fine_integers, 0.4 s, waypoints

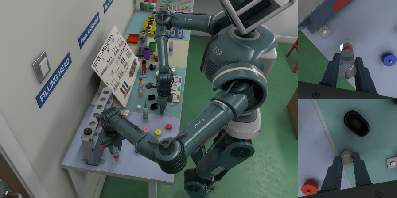R 318 -43 26, -1 0 -100, -9 -100 1, 20. L 486 279 81, 1 0 -100, -77 -64 -1, 25. Base. Camera 243 897 991, 11 -72 -69, -99 -16 0
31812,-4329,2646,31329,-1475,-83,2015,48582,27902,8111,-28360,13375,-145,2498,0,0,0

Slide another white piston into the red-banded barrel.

33108,-8877,8152,31344,-1479,-50,1295,48466,28044,15970,-28455,13367,-153,1522,35,26,1
